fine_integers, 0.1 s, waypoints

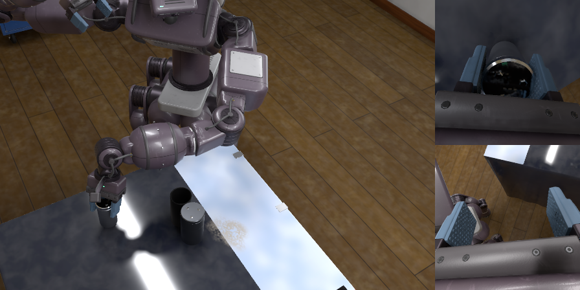R 470 -180 389, 26 77 -58, 94 -33 -2, 94. L 914 2 78, 37 -2 -93, -7 -100 -1, 52. Camera 1613 441 1171, -68 -13 -72, -24 97 5
47020,-18045,38919,-19587,-13773,-9963,9400,91445,167,7781,30759,-1125,5988,5164

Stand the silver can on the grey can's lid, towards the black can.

46955,-17992,38958,-19584,-13780,-9979,9400,91441,199,12479,30714,-947,6050,4181
